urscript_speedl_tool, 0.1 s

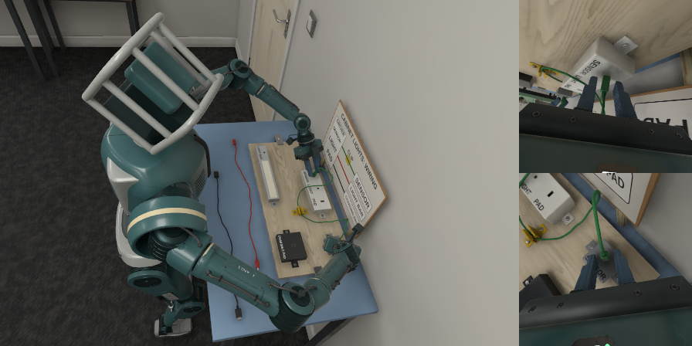R 412 1064 540, 21 78 59, 94 0 -33, 28. L 355 1059 843, 38 77 -51, 81 0 59, 28. Base. Camera 1129, 10 79 61, 99 -13 0

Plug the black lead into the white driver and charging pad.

speedl(in_tool([-0.004, 0.001, -0.063, 0.00, 0.00, 0.00]), a=5) # right
rq_move(191) # right
speedl(in_tool([0.003, -0.001, -0.063, 0.00, 0.00, 0.00]), a=5) # left
rq_move(191) # left
set_base([0.000, 0.000, 0.00])
